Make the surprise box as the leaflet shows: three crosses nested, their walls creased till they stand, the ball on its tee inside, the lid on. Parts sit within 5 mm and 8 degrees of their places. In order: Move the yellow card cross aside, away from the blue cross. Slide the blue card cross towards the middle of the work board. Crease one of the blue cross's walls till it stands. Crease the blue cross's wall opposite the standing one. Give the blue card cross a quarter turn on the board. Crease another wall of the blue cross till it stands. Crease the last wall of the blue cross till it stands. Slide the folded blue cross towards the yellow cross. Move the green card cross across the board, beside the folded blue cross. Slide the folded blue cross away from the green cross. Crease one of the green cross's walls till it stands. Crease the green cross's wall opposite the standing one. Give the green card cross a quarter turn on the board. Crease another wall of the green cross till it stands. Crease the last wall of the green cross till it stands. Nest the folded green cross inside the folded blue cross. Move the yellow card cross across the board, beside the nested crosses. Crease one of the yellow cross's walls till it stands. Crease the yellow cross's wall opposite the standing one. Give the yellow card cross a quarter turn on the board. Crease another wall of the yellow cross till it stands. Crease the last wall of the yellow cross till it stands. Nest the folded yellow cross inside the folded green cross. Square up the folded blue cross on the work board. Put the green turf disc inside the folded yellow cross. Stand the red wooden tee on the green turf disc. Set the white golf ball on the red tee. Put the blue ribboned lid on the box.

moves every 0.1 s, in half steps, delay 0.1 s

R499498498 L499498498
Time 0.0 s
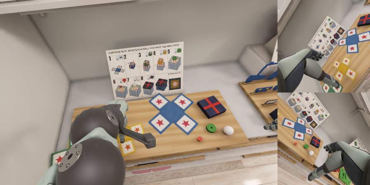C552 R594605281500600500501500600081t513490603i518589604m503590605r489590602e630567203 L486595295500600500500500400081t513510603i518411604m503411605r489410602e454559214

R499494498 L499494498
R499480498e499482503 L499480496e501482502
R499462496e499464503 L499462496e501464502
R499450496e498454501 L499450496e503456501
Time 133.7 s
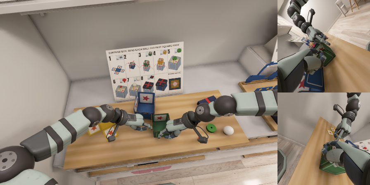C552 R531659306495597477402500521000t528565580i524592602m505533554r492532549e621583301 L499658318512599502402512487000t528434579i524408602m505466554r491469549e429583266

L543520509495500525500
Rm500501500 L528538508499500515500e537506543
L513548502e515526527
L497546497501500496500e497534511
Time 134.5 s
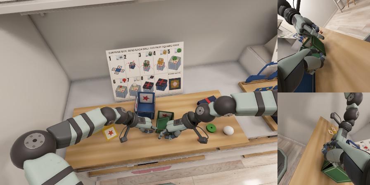C552 R532660306496597476402501521000t528565580i524592602m505534554r492532550e621584301 L503672319508600501401508487000t528434579i523405601m505466554r491469549e434589274

L497512497i502503501
Li502504501
Rm500500499 Li502505502
L501502496
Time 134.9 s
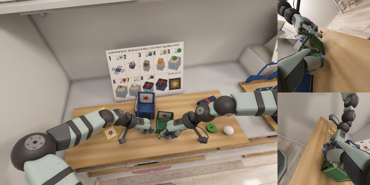C552 R532660306496597476402501521000t528565580i524592602m505533554r492532549e621584301 L503673319511599502401511487000t528434579i524405601m505466554r491469549e433591274

hold
Li501505502
R502494499501504502500 Li501506502
R505468503501516502500
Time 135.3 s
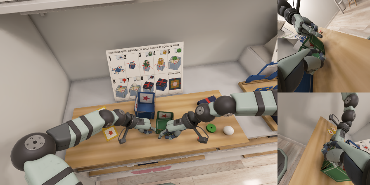C552 R532660306496597476402501522000t528565580i524592602m504534553r492532549e621584301 L503673319511599502401511487000t528434579i524406601m505466554r491469549e433591274

R509444510502524499500 Li501506502
R523450526510512497500m500500501
R537468543518494496500
R543488547522482495500e521498487
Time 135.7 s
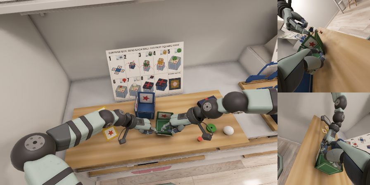C552 R536650312495598484405500530000t528565580i524592602m504533554r492532549e626578296 L502673319511599501401511487000t528434579i525409602m505466554r491469549e433591274

R542500545522474495500 Li500503501
R540506544519470494500
R538508540519472494500
R524520524511482496500
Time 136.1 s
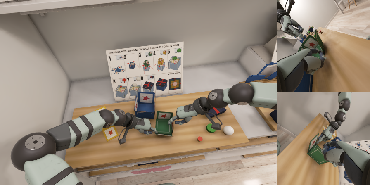C552 R545651322500600498400500510000t528565580i524592602m504534554r492532549e629578295 L503674319511599501401511487000t528434579i525409602m505466554r491469549e433591274

R513530506504494499500 Li499502500
R522524497
R534508495 L500500500500502500500i499501500
R527498493 L506494513500512500500
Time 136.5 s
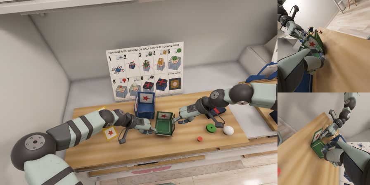C552 R549656323500600500400500507000t528565580i524592602m504534554r492532549e630580295 L502674319511599501401511487000t528434579i525409602m505466554r491469549e433591274

R511498496 L513490527501522502500
L516488535501526502500
L511490532500524500500i499500501
L494488519500514500500i499499500
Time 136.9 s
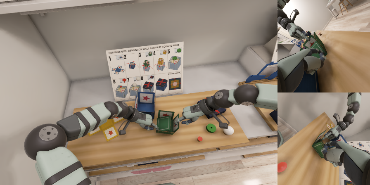C552 R552656323500600500400500507000t528565580i524592602m504534554r492532549e633580293 L505672326510599499401510505000t528434579i524410602m505466554r491469549e441590281

L477484506i500498500
L470466499502500506500
L477448499502500512500
L492428501502500514500
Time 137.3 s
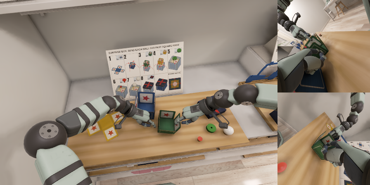C552 R551656323501600500400501507000t528565580i524592602m504534554r492532549e633580293 L499665327506600500400506507000t528434579i524408602m505466554r491469549e441584279

L506420498500500513500
L514436498501500508500e513466494
L520458496
L536482495
